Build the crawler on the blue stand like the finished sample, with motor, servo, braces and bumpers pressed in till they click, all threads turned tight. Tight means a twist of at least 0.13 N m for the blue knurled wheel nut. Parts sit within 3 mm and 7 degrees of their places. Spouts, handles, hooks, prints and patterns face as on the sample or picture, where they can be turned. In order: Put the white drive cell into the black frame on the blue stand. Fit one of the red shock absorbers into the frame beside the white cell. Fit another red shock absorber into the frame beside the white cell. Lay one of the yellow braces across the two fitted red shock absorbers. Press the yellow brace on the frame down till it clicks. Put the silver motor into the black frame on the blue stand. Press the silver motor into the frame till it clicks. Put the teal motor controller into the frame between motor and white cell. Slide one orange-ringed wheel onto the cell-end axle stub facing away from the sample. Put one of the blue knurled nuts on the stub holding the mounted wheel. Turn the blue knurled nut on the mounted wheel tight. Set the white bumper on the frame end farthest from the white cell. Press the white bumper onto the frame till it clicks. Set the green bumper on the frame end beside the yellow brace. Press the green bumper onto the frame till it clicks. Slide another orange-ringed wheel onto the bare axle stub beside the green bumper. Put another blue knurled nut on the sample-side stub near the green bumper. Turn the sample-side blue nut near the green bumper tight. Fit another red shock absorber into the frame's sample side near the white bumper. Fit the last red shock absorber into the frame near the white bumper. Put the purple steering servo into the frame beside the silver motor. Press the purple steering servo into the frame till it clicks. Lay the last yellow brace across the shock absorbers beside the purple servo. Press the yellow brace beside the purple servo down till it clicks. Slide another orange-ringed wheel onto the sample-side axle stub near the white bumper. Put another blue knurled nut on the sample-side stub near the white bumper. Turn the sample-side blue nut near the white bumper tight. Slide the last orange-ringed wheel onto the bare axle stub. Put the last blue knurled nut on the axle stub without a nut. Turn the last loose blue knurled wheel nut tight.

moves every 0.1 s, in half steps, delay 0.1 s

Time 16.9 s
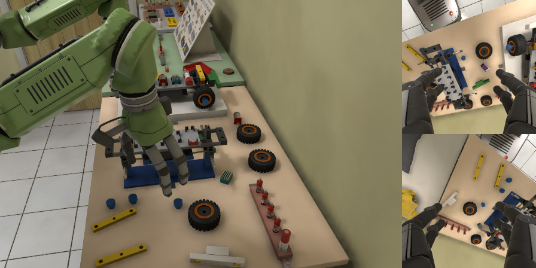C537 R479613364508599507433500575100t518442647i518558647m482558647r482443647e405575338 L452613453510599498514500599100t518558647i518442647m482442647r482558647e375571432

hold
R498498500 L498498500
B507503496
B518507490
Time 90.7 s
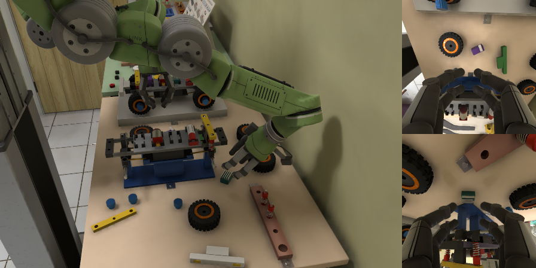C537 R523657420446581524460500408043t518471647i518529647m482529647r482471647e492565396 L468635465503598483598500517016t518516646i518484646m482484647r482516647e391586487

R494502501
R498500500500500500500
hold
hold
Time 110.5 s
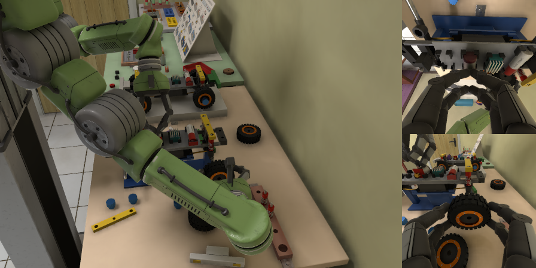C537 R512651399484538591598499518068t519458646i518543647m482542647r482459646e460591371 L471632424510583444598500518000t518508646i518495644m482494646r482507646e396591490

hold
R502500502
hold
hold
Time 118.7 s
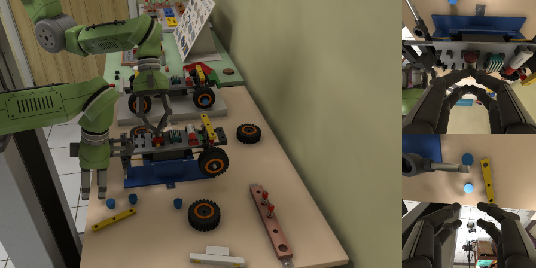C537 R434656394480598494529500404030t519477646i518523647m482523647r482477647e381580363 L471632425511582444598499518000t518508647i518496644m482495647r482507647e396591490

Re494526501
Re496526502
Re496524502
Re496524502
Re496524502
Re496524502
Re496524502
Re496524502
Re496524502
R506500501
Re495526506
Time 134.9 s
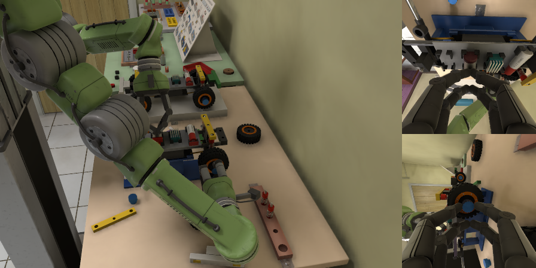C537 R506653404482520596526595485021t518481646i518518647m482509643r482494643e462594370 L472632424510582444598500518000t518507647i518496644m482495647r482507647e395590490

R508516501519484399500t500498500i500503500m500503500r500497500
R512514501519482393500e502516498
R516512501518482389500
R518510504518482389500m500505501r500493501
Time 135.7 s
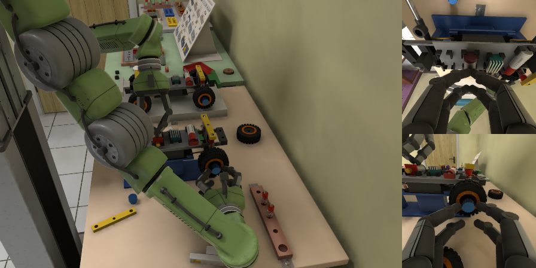C537 R512656405489518598591462517026t518479646i518521646m482519646r482482646e464597369 L472632424510582444598500518000t518507647i518496644m482495647r482507647e395590490

R516492501512482387500t500500501
R514490503512484389500
R512486503510484388500
R506486503510484388500
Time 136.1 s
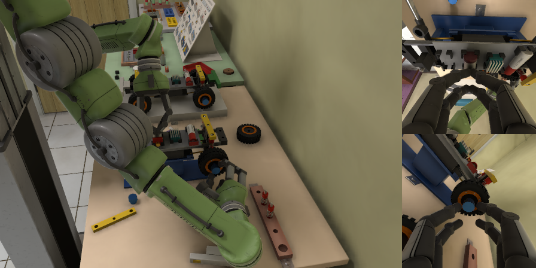C537 R515654406492518598541411520026t518479647i518521646m482520646r482480647e463598370 L472632424510582444598500518000t518507647i518496644m482495647r482507647e396590490

R504484502508484390500t500503499i500498500m500498500r500503500
R500488502507486402500t500506499i500496500m500496500r500505500
R500488502505490420500t500506500
R500492502505492446500i500496500m500496500r500504500
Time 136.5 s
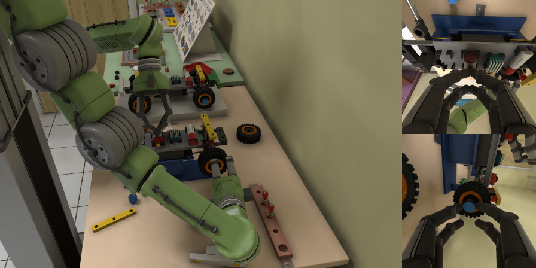C537 R515651406495518598470406516021t518483647i518520647m482517646r482483647e458601372 L472632424510582444598500518000t518507647i518496644m482495647r482507647e396590490

R500496502503496470500t500501499i500497499m500498499r500503499
R502500500500500496500t500507496i500490496m500492497r500509496
R502504500498504522500t500512494i500483493m500485494r500516493
R504510500497506554500t500514494i500481492m500484493r500517492
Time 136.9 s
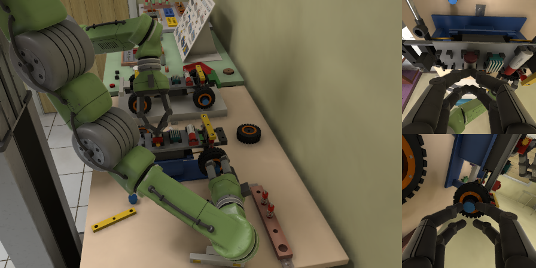C537 R514650406496518598464408515019t518483646i518518646m482510644r482492643e457601372 L472632424510582444598500518000t518507647i518496644m482495647r482507647e396590490

R506514499495510580500t500514495i500481493m500488495r500512495
R504516498494514596500
R500516498491514606500
R496516498490514610500
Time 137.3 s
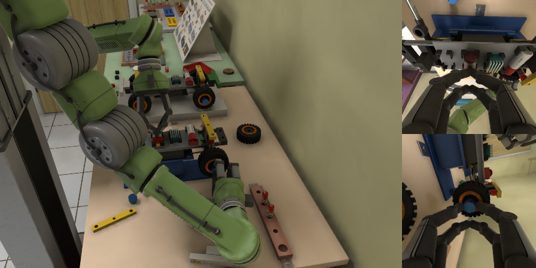C537 R514653406492518598530407519017t518485646i518518646m482507642r482495642e462598370 L471632424510582444598500518000t518507647i518496644m482495647r482507647e396591490

R494514499490516610500
R492512499488518611500
R490510499486516611500
R488506499486516611500e498500500
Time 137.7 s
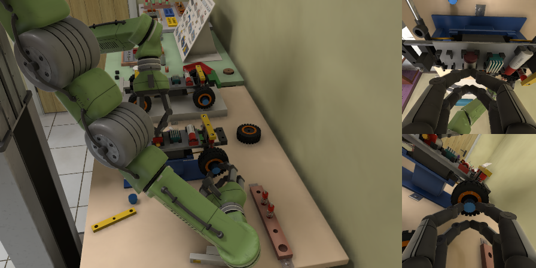C537 R512656405489518598590460518017t518485646i518518647m482507642r482495642e465596369 L471632424510582444598500518000t518507647i518496644m482495647r482507647e396590490

R488504499486518611500e490504503
R488502499484518609500e486506505
R488498499482518609500
R490494501482518609500
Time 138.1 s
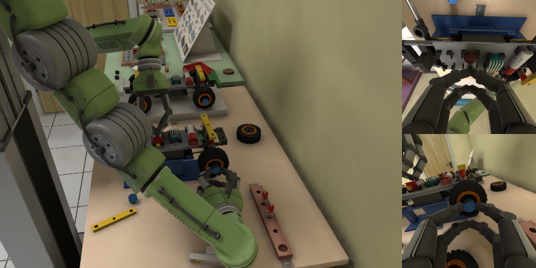C537 R509656405486519597592538506017t518485646i518517647m482507642r482495642e463597370 L471632424510582444598499518000t518508647i518496644m482495647r482507647e396590490

R492492501480518611500
R494490501480518609500
R496488504479518607500
R498488504479516599500e500486504
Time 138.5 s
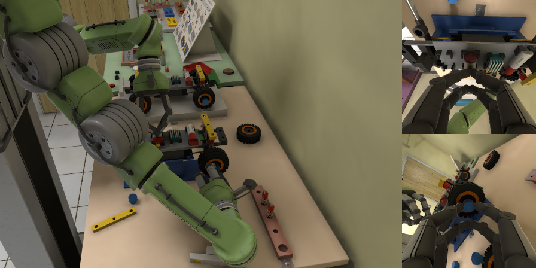C537 R506653405483520596537592488017t518484646i518517647m482507642r482495642e462594370 L471632424511582444598499518000t518508647i518496644m482495647r482507647e396590490

R500490504483514585500t500510496i500486494m500494497r500506497
R502496504490508545500t500503499i500495498m500498499r500502499
R502504504498500504500t500499500i500501500m500501500r500499500
R502510502507494464500t500499500i500501500m500501500r500499500
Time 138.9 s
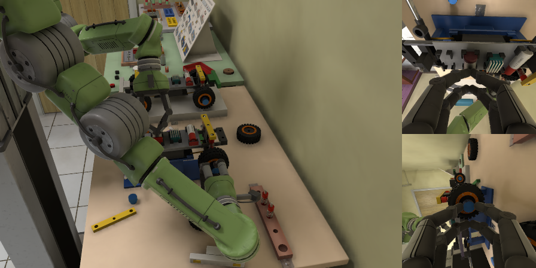C537 R506652405481521596503598480019t518483646i518518647m482508643r482494642e463592370 L471632424510582444598500518000t518508647i518496644m482495647r482507647e395590490

R502514502514490435500t500498500i500502500m500502500r500498500
R504516502516486413500t500498500i500503500m500502500r500498500
R508516501517482399500t500498500m500503500r500497500
R512514501520482391500m500502500
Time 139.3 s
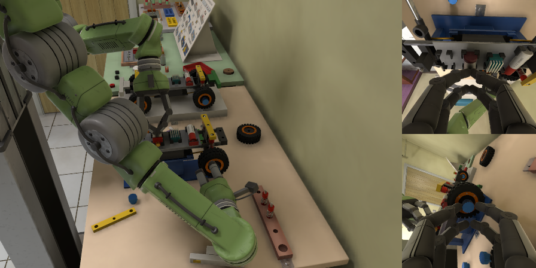C537 R507654405484520597559581493024t518480646i518520647m482510643r482492643e462596370 L471632424510582444598500518000t518508647i518496644m482495647r482507647e395590490

R516512501520482389500
R516510501518482389500m500506502r500493502
R518506504516482389500m500507503r500491503
R518502504516484389500t501500500m500508503r500491503
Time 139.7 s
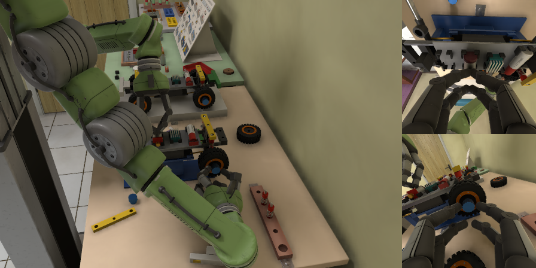C537 R510656405487519597599513511026t518479646i518521647m482515644r482487644e464596369 L471632424510582444598500518000t518507647i518496644m482495647r482507647e395590490

R518498504516484389500r500493502
R518496504514484389500m500504501
R516492503512484387500
R514490503510484386500
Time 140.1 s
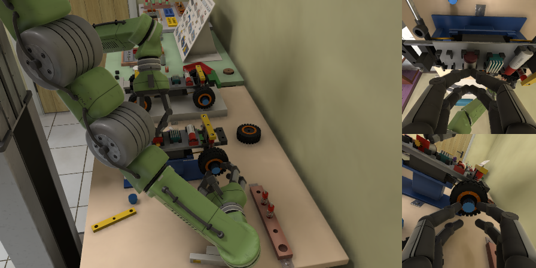C537 R513655406490518598574436519026t519479646i518521647m482520646r482480646e464597369 L471632424510582444598500518000t518507647i518496644m482495647r482507647e395590490

R510488503510484386500r500499501
R506486503510484388500
R504484502509484392500t500502500i500497499m500498500r500501500
R502486502506486404500t500504500i500495500m500496500r500505500
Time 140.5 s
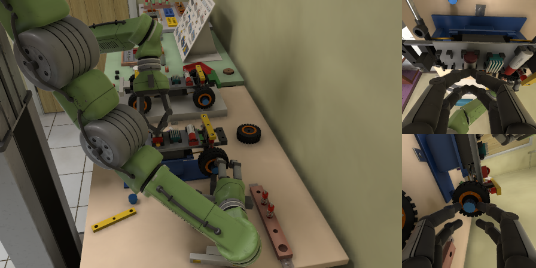C537 R515652406494518598501402518025t519480646i518521647m482521646r482479647e460599371 L471632424510582444598500518000t518508647i518496644m482495647r482507647e395590490

R500488502505490420500t500504500i500495500
R498494502503494444500t500504500i500496500m500496500r500505500
R500496502503496468500t500501500i500498499m500499500r500501500
R502500502501498486500t500506498i500490496m500493497r500507497
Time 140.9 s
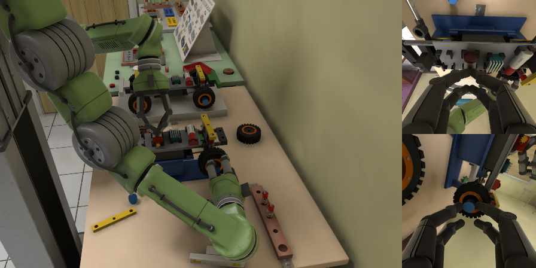C537 R514650406496518598458410514021t519482647i518519647m482516646r482484647e457601373 L471632424510582444598500518000t518508647i518496644m482495647r482507647e395590490

Rt500511495i500483493m500486494r500514494
Rt500512495i500482493m500485494r500515494
Rt500512495i500480492m500488495r500512495
R502500500500500502500t500508497i500485495m500498500r500502499
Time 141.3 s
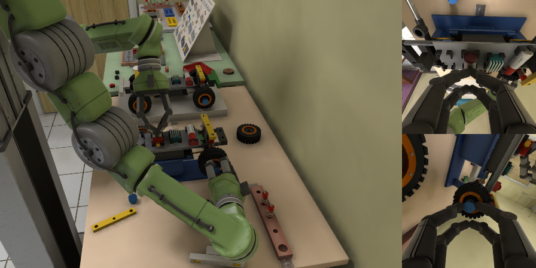C537 R514650406496517598456411514018t519484646i518518646m482506642r482494642e457601373 L471632424510582444598500518000t518508647i518496644m482495647r482507647e395590490

R504502500499500512500t499504498i500490497m500503501r500497501
R506506499498502526500i500491497
R506510499497508552500m500503501
R506514499495512578500t500506498i500488496m500499500r500501500
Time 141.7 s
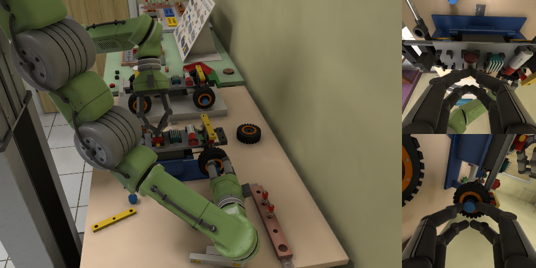C537 R515651406495517598475404516019t518483646i518518647m482509643r482492643e459600372 L471632424510582444598500518000t518508647i518496644m482495647r482507647e395590490

R504516498493514598500t500508498i500486495m500497499r500503499
R500518500493514606500t501509497i500484494m500494498r500505498
R498516500490514610500t500510496i500483493m500494497r500506497
R494514499488514609500t500511495i500481492m500493496r500507496e512496495
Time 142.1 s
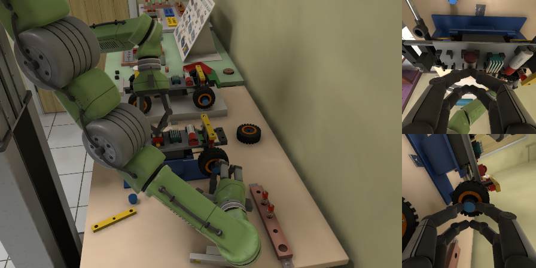C537 R514654406491517598548415519017t518484646i518517646m482507643r482494643e464597369 L471632424510582444598500518000t518508647i518496644m482495647r482507647e395590490

R492512499488516611500t500512495i500480492m500493496r500508496
R490510499486518611500i500481492m500493497
R488508499486518611500r500507497
R486504499486518609500e492504501
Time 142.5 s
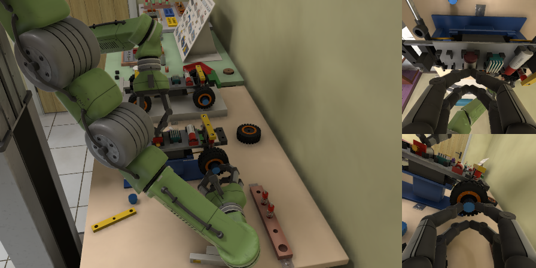C537 R511656405489518598597479515016t518484646i518516646m482506642r482494642e465597369 L471632424510582444598500518000t518508647i518496644m482495647r482507647e396591490

R486500499484518609500e486506505
R488496499482516609500e485506507
R490494501482518611500
R492492501482518611500
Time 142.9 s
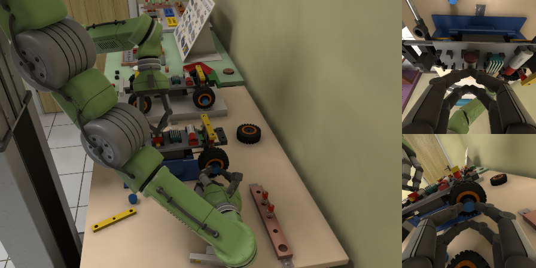C537 R508655405485520597583556502016t518484645i518516646m482506642r482494642e462597370 L471632424510582444598500518000t518508647i518496644m482495647r482507647e396590490

R494488501480518609500
R496486504479518607500
R500488504479518597500
R502490504483514583500t501509497i499486494m500495498r500505498
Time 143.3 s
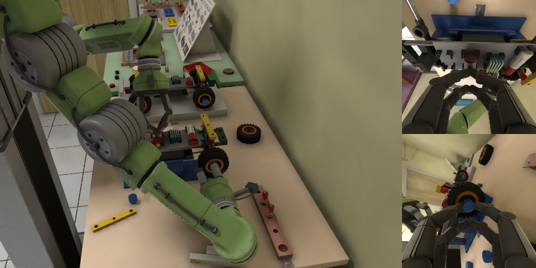C537 R506652405482521596521596483017t518484646i518516646m482506642r482494642e461595370 L471632424510582444598499518000t518508647i518496644m482495647r482507647e396590490

R504494504490508545500t500503499i500495498m500498499r500502499
R504502502498500504500t500499500i500501500m500501500r500499500
R504508502507494464500t500499500i500501500m500501500r500499500
R504512502514490435500t500498500i500502500m500502500r500498500
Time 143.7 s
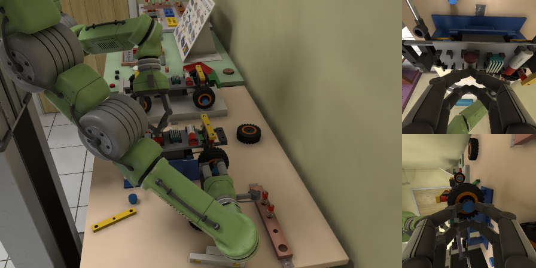C537 R506652405482521596512598481020t518482646i518518647m482507643r482493642e462594370 L471632424510582444598500518000t518508647i518496644m482495647r482507647e395590490

R506516503518486413500t500498500i500502500m500502500r500498500
R508516501519484399500m500502500
R512514501517482393500
R514512501518482389500
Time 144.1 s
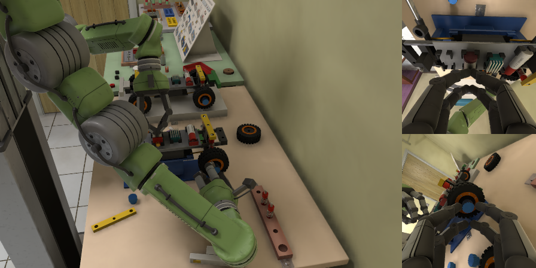C537 R508655405485520597574567498024t518480646i518520647m482509643r482491643e462597370 L471632424510582444598500518000t518508647i518496644m482495647r482507647e395590490

R516510501518482389500
R518508502518482389500i500501500m500506502r500494502
R520502504516484389500m500508503r500491503
R518498504514484387500t500500501m500509503r500491503
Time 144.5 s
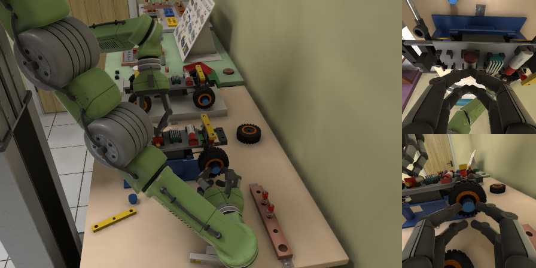C537 R511656405488518598599492514025t518480646i518520647m482513644r482487644e465596369 L471632424510582444598500518000t518508647i518496644m482495647r482507647e395590490

R516496503514484387500m500506502r500493502
R516492503512484389500m500504501
R514488503510484388500
R510488503510484388500t501499500r500498501
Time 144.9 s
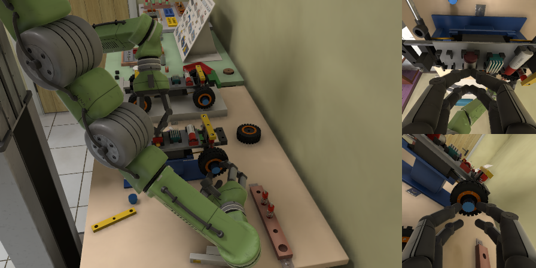C537 R514654406491518598559421520025t518480647i518521647m482519646r482481646e463598370 L471632424510582444598500518000t518508647i518496644m482495647r482507647e395590490

R508486503510484388500m500501501
R506484503509484392500t500503500i500497500m500499501r500501501
R502486502507486402500t500505500i500495500m500496500r500505500
R498490502505490418500t500505500i500495500m500495500
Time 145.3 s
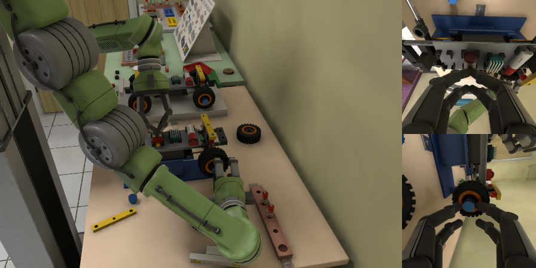C537 R515651406494517598484403516022t518482647i518519647m482519647r482481647e459600372 L471632424510582444598500518000t518508647i518496644m482495647r482507647e395590490

R498494502503492444500t500502500i500499500m500497500r500503500
R500496502503496470500t500505498i500491497m500493498r500506498
R502500502500500498500t500509496i500483493m500487495r500512495
R504506500498504522500i500484494
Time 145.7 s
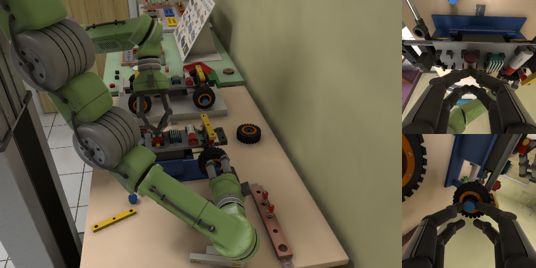C537 R515650406496517598459410514018t519483647i518518647m482512645r482488645e457601372 L471632424510582444598500518000t518508647i518496644m482495647r482507647e395590490

R504510500497506552500t500511496i500484494m500491496r500510496
R504514500495510580500i500483494m500495498
R504516498493512598500t500512495i500481492m500494497r500507497
R500518498493514606500t500513495i500480492m500493497r500507497
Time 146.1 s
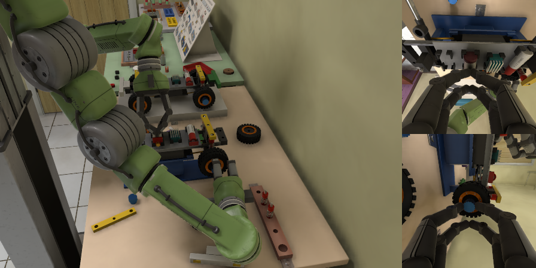C537 R515652406493517598510402518017t518484646i518517647m482506643r482494643e462599371 L471632424510582444598500518000t518508647i518496644m482495647r482507647e395590490

R496516500490516610500t500514495i500478491m500491496r500509496
R494514499488516609500
R492512499488516609500e504498498
R490510499486516611500e500500500
